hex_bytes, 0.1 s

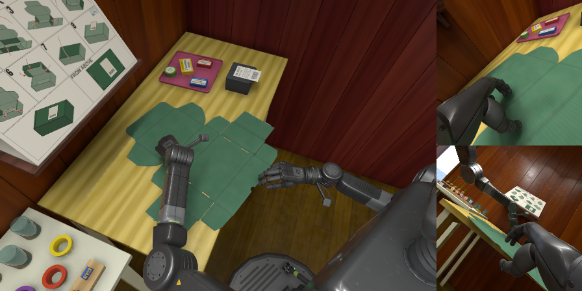R 200 835 436, -77 64 0, -64 -77 0, 40, tips 15 20 124, 24 74 126, 6 74 125, -10 40 66, -21 39 59. L -128 829 557, 6 98 21, 60 13 -79, 65, tips 15 -7 125, 24 -87 126, 7 -87 125, -10 -40 66, -22 -39 60. Base. Camera 852, 3 81 58, 100 -4 0

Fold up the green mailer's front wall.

8017F480280080080096880080080080080080080080080080080080080080080080080080080080080053C800800800800800800800800800800800800800800800800800800
